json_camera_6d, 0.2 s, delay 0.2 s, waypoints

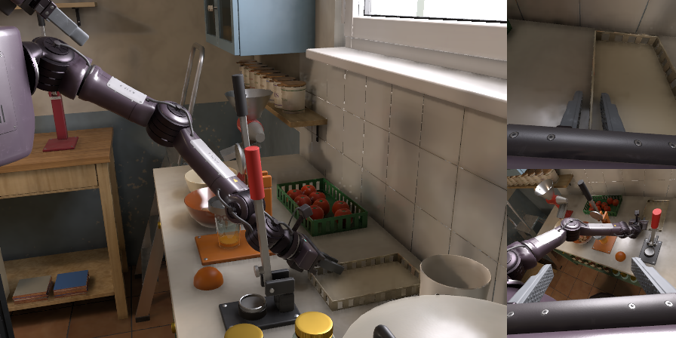R -310 -235 793, 41 39 82, 66 49 -57, 110. L 195 230 1169, 82 42 38, 27 31 -91, 24. Camera 628, -3 -94 -33
{"right": {"position": [-0.310, -0.235, 0.793], "rotation": [0.629, -0.776, 0.055, 0.658, 0.493, -0.570], "gripper": 0.110}, "left": {"position": [0.195, 0.230, 1.169], "rotation": [0.501, -0.853, -0.146, 0.267, 0.313, -0.911], "gripper": 0.024}}

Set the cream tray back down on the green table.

{"right": {"position": [-0.310, -0.236, 0.793], "rotation": [0.628, -0.777, 0.055, 0.658, 0.492, -0.570], "gripper": 0.110}, "left": {"position": [0.191, 0.200, 1.157], "rotation": [0.499, -0.854, -0.149, 0.257, 0.310, -0.915], "gripper": 0.064}}
